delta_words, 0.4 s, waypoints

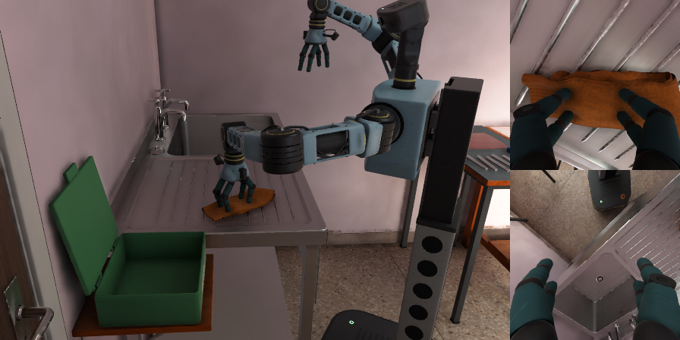R 226 273 1623, -1 100 0, -64 -1 -77, 112, tips 19 -66 131, 19 66 131, -19 66 131, -19 -66 131. L -56 607 1156, 0 100 1, 74 0 67, 65, tips 19 40 131, 19 -41 131, -19 -41 131, -19 41 131. Base. Camera 683, 0 40 92, 100 -1 0

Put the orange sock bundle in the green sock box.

R right 0t500500500i500500500m500500500r500500500 L down 2 tipaway 0 close 10t500495500i500505500m500505500r500495500 B500500500
